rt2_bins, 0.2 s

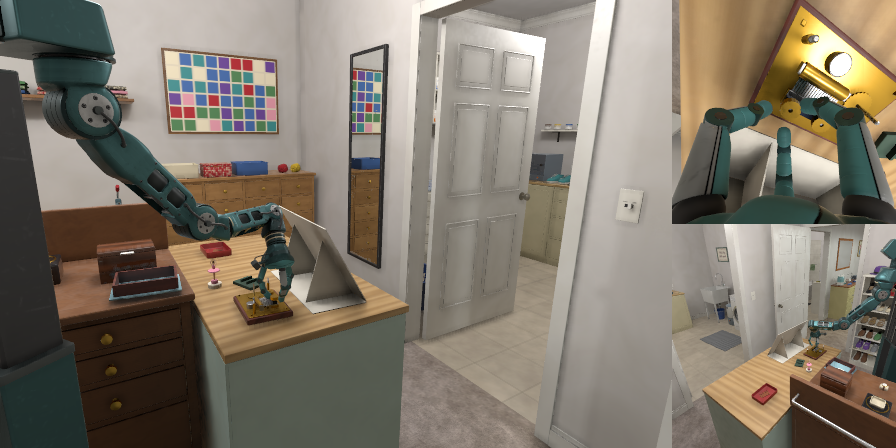R 517 -138 62, 0 0 -100, 62 78 0, 37, tips 0 -25 153, 26 15 154, -21 12 152. Base. Camera -422 -772 545, 88 41 -23, 43 -90 1

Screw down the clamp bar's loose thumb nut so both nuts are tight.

0 130 137 129 129 129 128 198 128 128 128 127 127 128 128 128 128 128 128 128
